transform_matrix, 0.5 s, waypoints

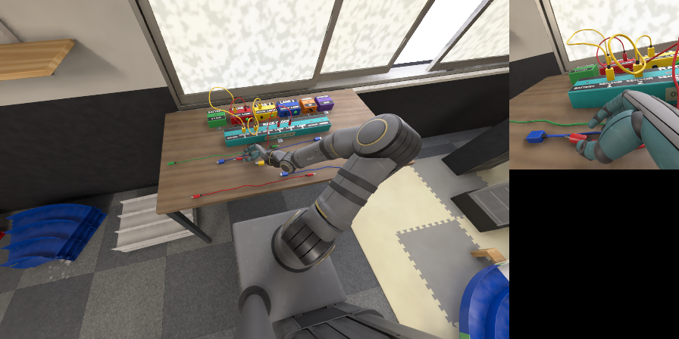R 451 91 27, 12 84 -53, 99 -14 0, 12, tips 13 22 104, 13 56 105, 6 37 62. Base. Camera 7 143 626, 52 -11 -85, -21 -98 0
matrix: 0.074 0.990 0.117 0.451 0.521 -0.138 0.842 0.091 0.850 -0.001 -0.526 0.027; gripper: 0.012; thumb: 0.013 0.022 0.104; index: 0.013 0.056 0.105; middle: 0.006 0.037 0.062
base: 0.000 0.000 0.000

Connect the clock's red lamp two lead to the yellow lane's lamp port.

matrix: 0.064 0.993 0.103 0.444 0.521 -0.121 0.845 0.110 0.851 -0.001 -0.525 0.015; gripper: 0.003; thumb: 0.013 0.029 0.103; index: 0.013 0.049 0.104; middle: 0.005 0.037 0.062
